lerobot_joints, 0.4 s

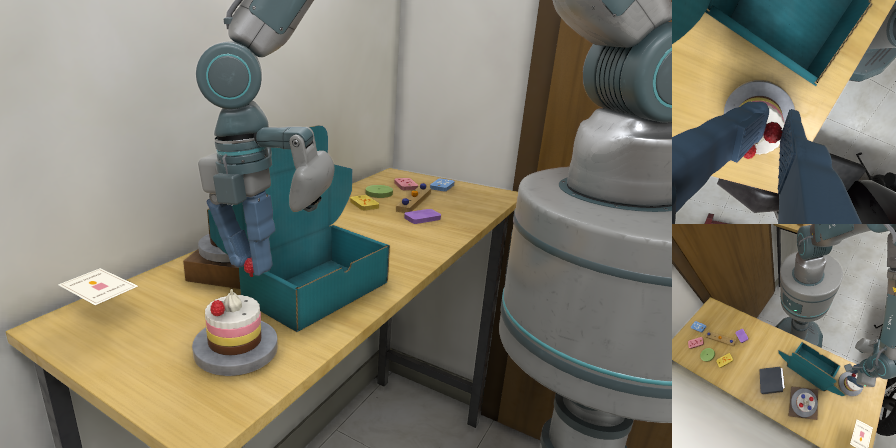R joints -59 42 101 2 42 -55, 305 465 126, -7 -6 -100, -92 -37 9, 16. Torso joints 248. Camera -242 799 434, 70 -61 -37, -65 -76 1
{"j1.pos": -58.8, "j2.pos": 41.9, "j3.pos": 101.0, "j4.pos": 2.1, "j5.pos": 42.0, "j6.pos": -54.8, "grip.pos": 18, "t1.pos": 248.3}

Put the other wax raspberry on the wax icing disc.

{"j1.pos": -59.1, "j2.pos": 45.2, "j3.pos": 98.7, "j4.pos": 2.6, "j5.pos": 40.4, "j6.pos": -54.8, "grip.pos": 17, "t1.pos": 248.4}
